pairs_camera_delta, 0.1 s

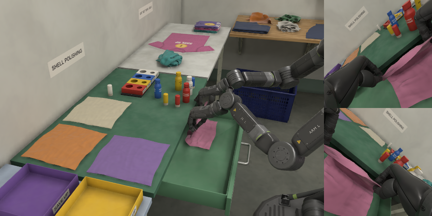R 200 1 1557, -22 82 53, -95 -30 7, 0, tips 16 36 123, 22 48 125, 4 47 124, -12 52 121, -28 90 109. L 147 84 1383, -20 80 57, 89 39 -23, 0, tips 15 -41 124, 22 -52 126, 2 -47 124, -13 -47 122, -28 -49 109. Base. Camera 1553, -1 -87 -50

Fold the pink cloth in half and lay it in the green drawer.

R: position x=+8 y=+10 z=+7 rotation rx=+0.5 ry=-0.7 rz=+1.3 thumb thumb_x=+0 thumb_y=+8 thumb_z=-2 index index_x=-1 index_y=-8 index_z=-3 middle middle_x=+1 middle_y=-2 middle_z=-1 ring ring_x=+0 ring_y=+0 ring_z=+0 little little_x=+1 little_y=+0 little_z=+0 | L: position x=+9 y=+13 z=+3 rotation rx=+0.4 ry=-1.2 rz=+1.0 thumb thumb_x=+6 thumb_y=-41 thumb_z=-24 index index_x=-4 index_y=+27 index_z=-14 middle middle_x=+3 middle_y=+9 middle_z=-5 little little_x=+0 little_y=-1 little_z=+0 | base forward=+0 left=+0 turn_left=+0.0
